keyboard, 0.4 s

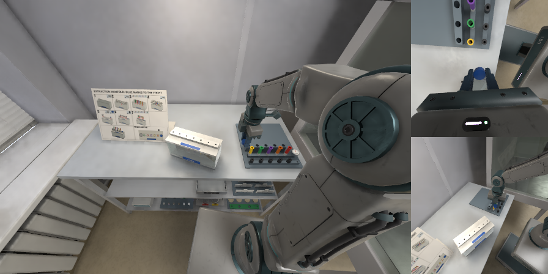R 177 463 398, 0 100 0, 15 0 -99, 26. Base. Camera 641, 0 74 68, 100 0 0

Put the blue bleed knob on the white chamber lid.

> a78 r16 w3 q27 x26
